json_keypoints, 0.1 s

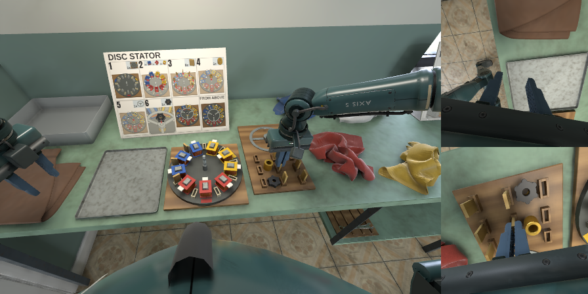R 463 -233 52, 0 0 -100, 0 100 0, 4. L 393 364 148, 1 0 -100, 93 -37 1, 41. Base. Camera 109 -9 509, 69 -7 -72, -11 -99 0
{"right": {"points": [463.0, -232.8, 172.0, 463.3, -244.9, 52.0, 463.3, -221.2, 52.0]}, "left": {"points": [392.1, 364.4, 267.9, 421.2, 352.9, 148.0, 364.3, 375.3, 147.7]}, "base": [0.0, 0.0, 0.000]}

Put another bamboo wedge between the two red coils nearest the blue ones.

{"right": {"points": [463.1, -232.9, 179.0, 463.3, -243.1, 59.0, 463.3, -223.1, 59.0]}, "base": [-0.1, -0.1, 0.000]}
